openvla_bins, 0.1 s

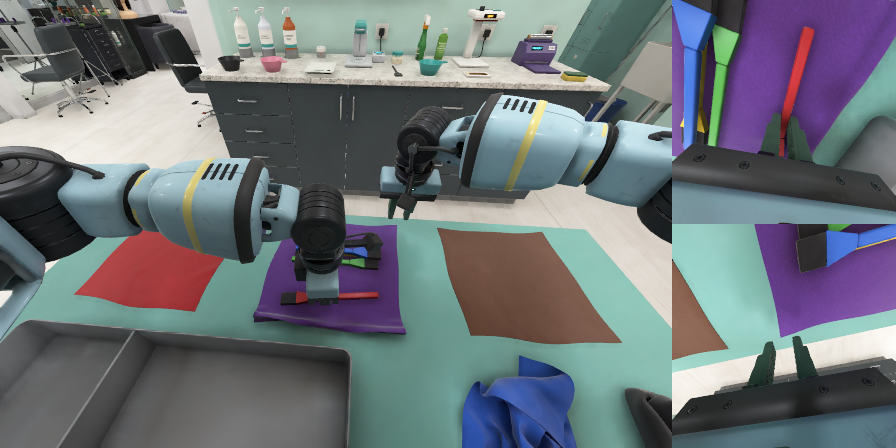R 148 -25 563, 1 58 81, -99 -7 7, 25. L -21 138 465, 0 70 72, 4 71 -70, 11. Base. Head 0 46. Camera 1265, 0 -70 -72

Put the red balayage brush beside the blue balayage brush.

128 128 128 128 128 128 58 128 124 125 128 129 129 19 128 128 128 128 128
